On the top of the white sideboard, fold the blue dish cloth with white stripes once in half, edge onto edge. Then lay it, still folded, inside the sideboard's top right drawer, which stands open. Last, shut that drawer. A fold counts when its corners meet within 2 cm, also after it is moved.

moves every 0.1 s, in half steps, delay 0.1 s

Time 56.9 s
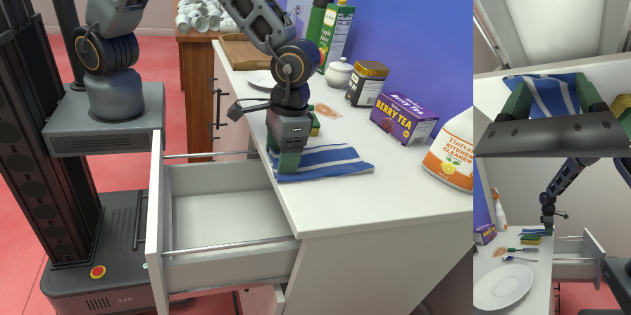C536 R529589368501600495480505598070e466493406

R500506500505500502500
R500506500504500500500
hold
hold
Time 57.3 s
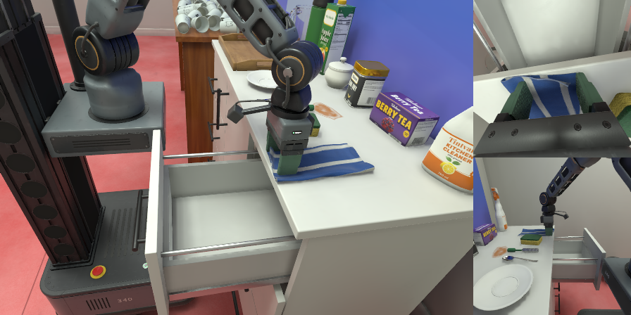C536 R529589368501600498480502598070e467493405

hold
R498504501500500500495
R499504503
R499504503500500500490
R500504504
R500504504500500500497
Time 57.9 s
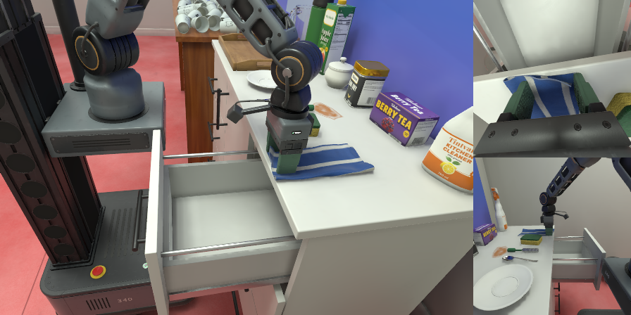C536 R529589369501600498480502598060e466493405

R498504505
R498504505
hold
hold
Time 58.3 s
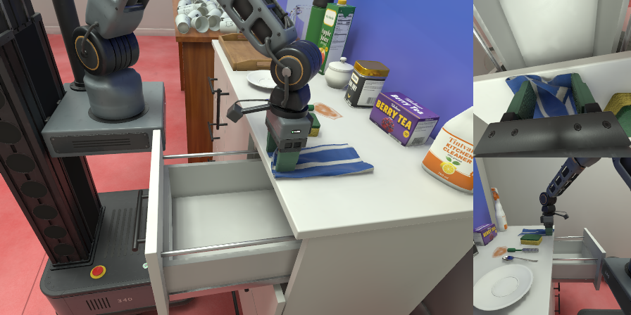C536 R529589369501600498480502598057e466493406

hold
hold
R499504503
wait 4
R500504500500500500503
R499504498500500500509
R500504496
R501504493501500502513
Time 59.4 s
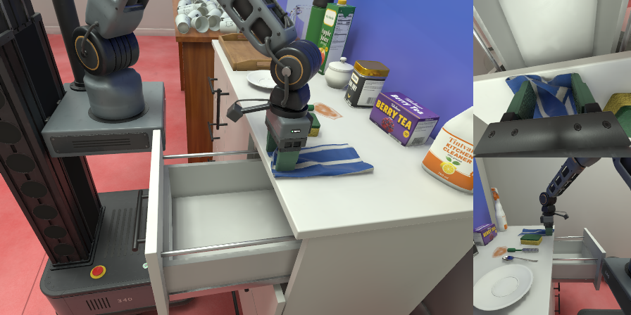C536 R529589369501600498480502598057e466493406

R501504493
R501502493500500500514
R500498496
R500490500
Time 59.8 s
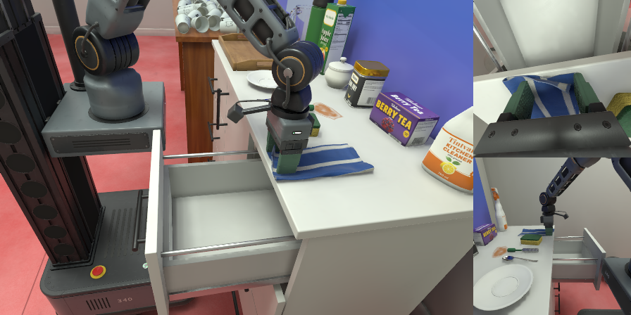C536 R529589368500600499480501598071e467493405

R501472502
R499456503503500501500
R499456503
R498470501
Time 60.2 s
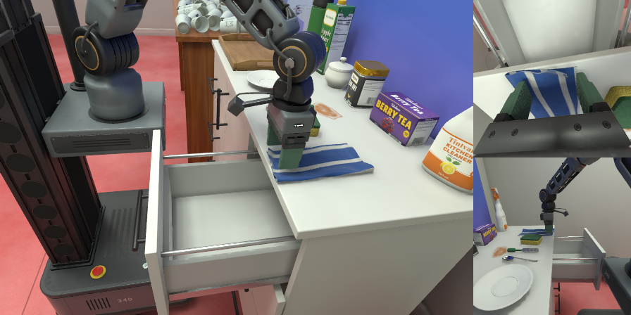C536 R529583368500600500480500598071e464491406

R500484500
hold
hold
hold
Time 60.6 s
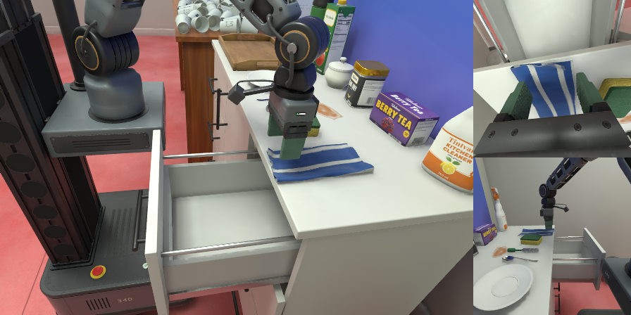C536 R529580368500600500480500598071e463491407

R498500501496492497497
R496502502493482495489
R494502505489472492500
R493504504484464490484
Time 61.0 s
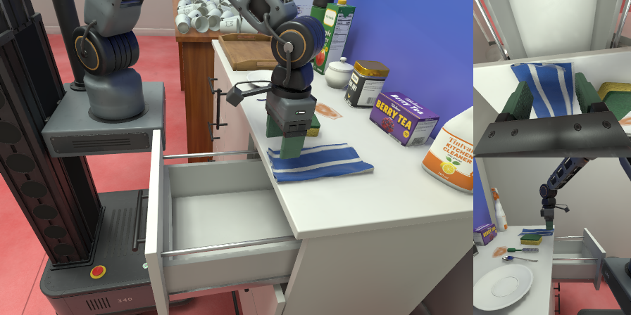C536 R528580369503600496469505595060e461489408

R491504504483460488500
R491502504483458488492
R489502505480458487500
R490502507480458487492
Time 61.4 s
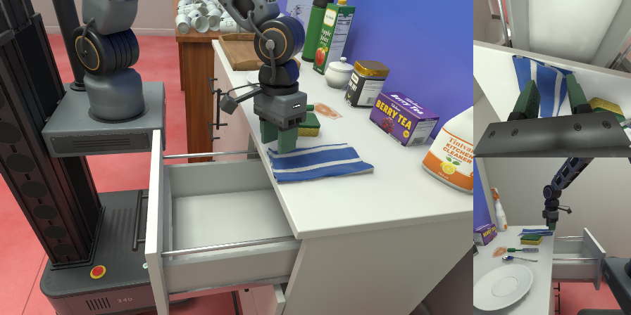C536 R526581370515598485443521580044e456485412

R492502506483460488500
R494504505483460488495
R494508505486466489500
R494510505489474492500
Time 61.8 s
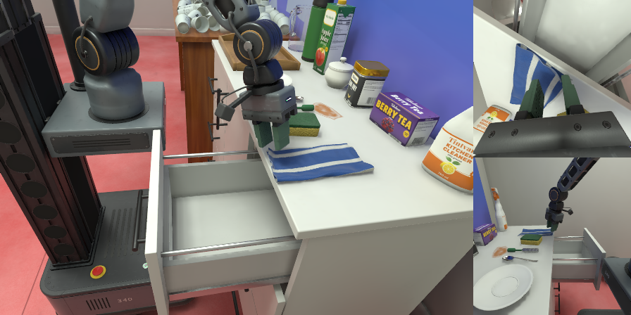C536 R525582371528594480426535557031e451483414

R498516501494486496500
R500522500
R500520500
R500514500500500500497
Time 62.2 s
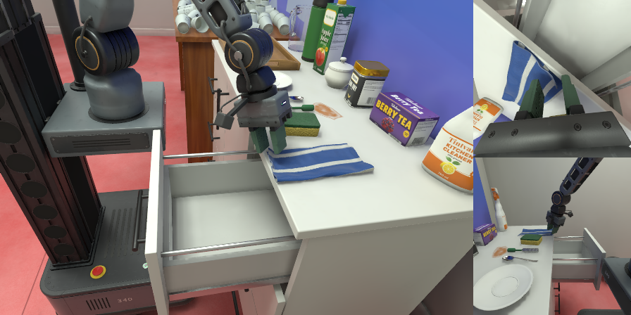C536 R525585372531593479423537552031e452483414

R500508500500500500497
hold
R500500500500500500497
R500498500
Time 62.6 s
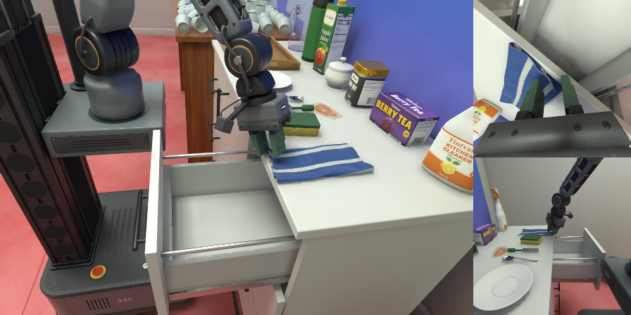C536 R525586372531593479423537551028e453484413

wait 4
R500502500500500500497
R500502500500500500490
R502502499
R502502499500500500483
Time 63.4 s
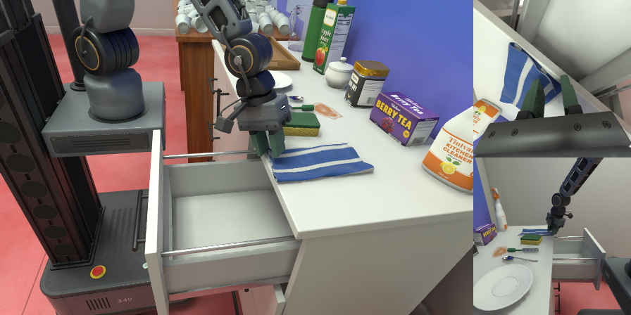C536 R525586372531593479423537551028e453484413

R502504499
R500504500500500500488
R500504500
R500502500500500500497
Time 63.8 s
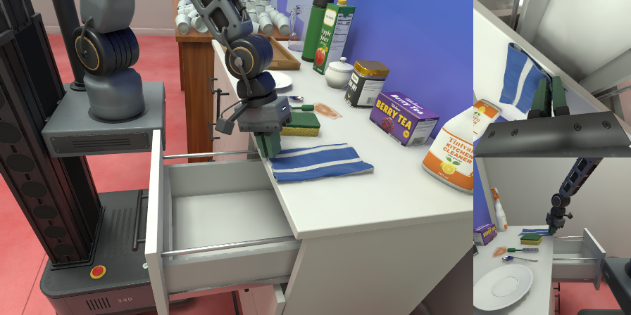C536 R525587371531593479423537551004e454484413

hold
hold
hold
R500502500
hold
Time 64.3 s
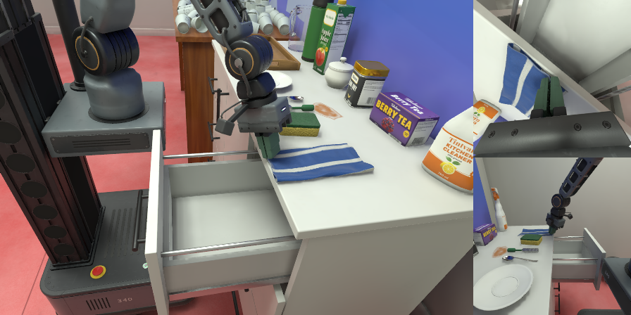C536 R525587371531593479423538551002e454484413

hold
hold
R503492496497500499500
R506484495495500498500
R510472493493500499500
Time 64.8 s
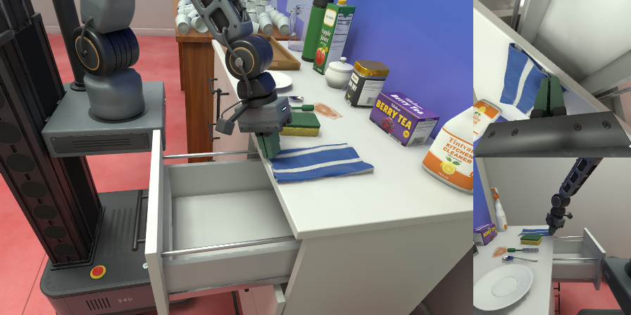C536 R526586371532592478423539551002e453484413

R513464489488500499500
R514456489486500498500
R515456490487500495500
R513462496489500496500
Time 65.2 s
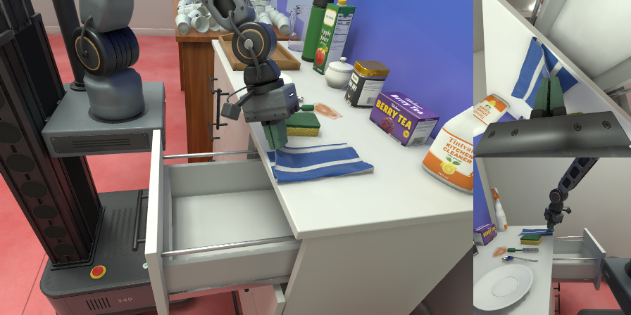C536 R528578369533589470424544547002e451482416

R510472502492500497500
R502492513
R494512521503500501500
R491526522508500503500
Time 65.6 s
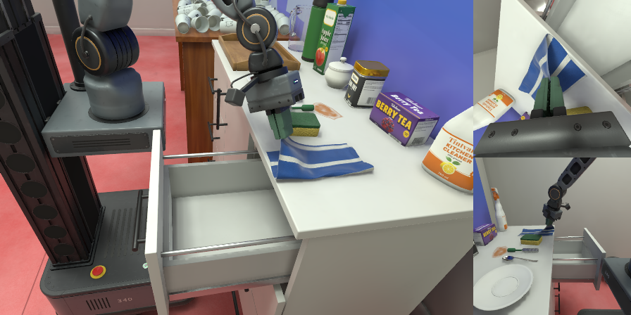C536 R529575371534588467424546546002e450482417

R491532518510500502500
R492534515510500502500
R491532513510500502500
R492530511510500502500
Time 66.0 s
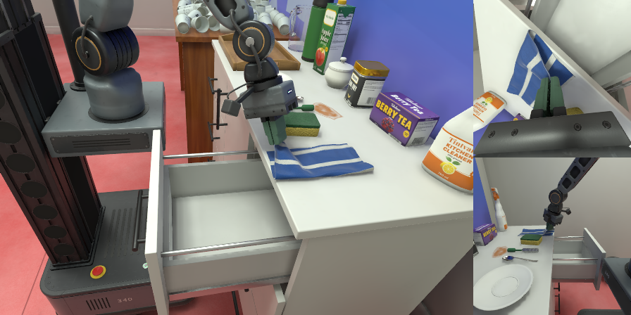C536 R527582374532591474423541549002e452482416

R494526510510500502500
R496522506507500501500
R497516504505500502500
R497508504
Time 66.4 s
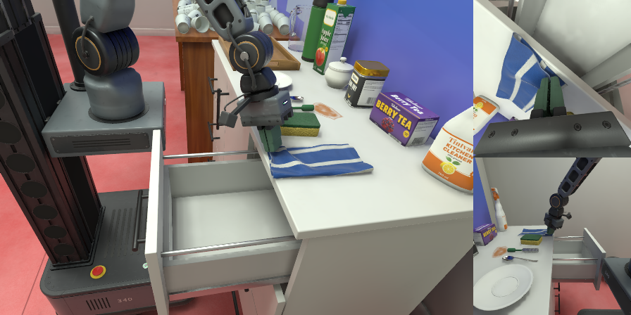C536 R526587376531593479423538551002e454483415

hold
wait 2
R502500499500500500510
R500498500500500500505
R500498500500500500510
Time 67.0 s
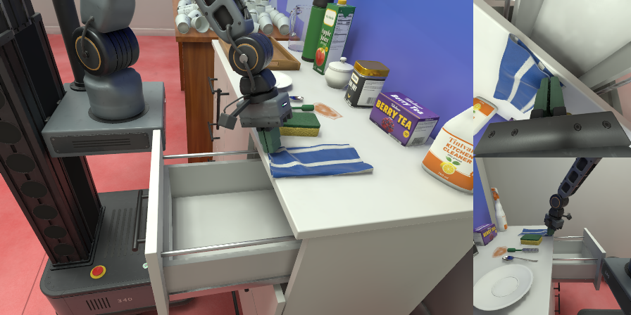C536 R526587376531593479423537551002e454484415

hold
R500498500500500500508
R498492501
R496486502
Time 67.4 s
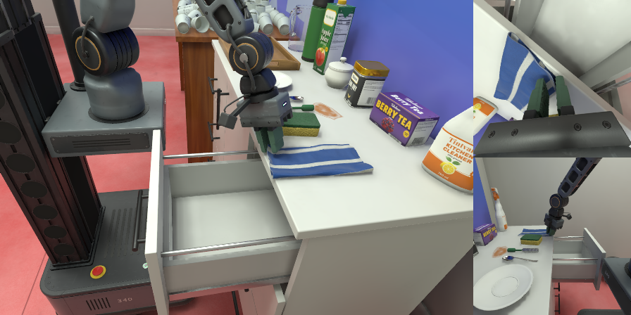C536 R526587376531593479423537551019e453483415

R493476504502504499500
R489470505503510501500
R491470504506526504500
R496478502510542506497
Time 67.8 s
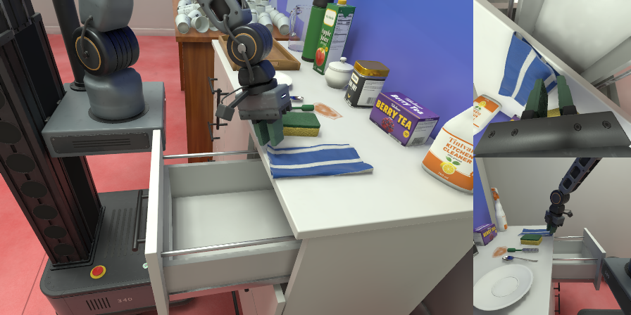C536 R524581377529593479426536556019e449481417

R501486497514556506500
R500492496516564506500
R503494496517568507500
R503494496517570507496
